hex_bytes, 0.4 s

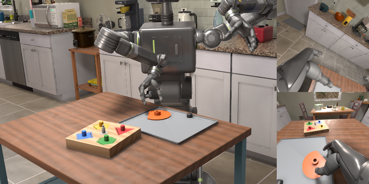R 37 527 1610, 26 79 -55, -90 0 -43, 47, tips 15 4 124, 15 89 125, 6 43 74, -10 40 66, -21 39 59. L 408 254 1505, -42 53 -74, -90 -36 25, 96, tips 15 12 123, 21 -106 124, 4 -106 125, -13 -107 122, -28 -104 102. Base. Camera 595, -2 29 96, 100 6 0

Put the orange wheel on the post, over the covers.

7F57F580C8008008008398008008008008008008008008008008008008008008007FF8067FE800800800000800800800800800800800800800800800800800800800800800800
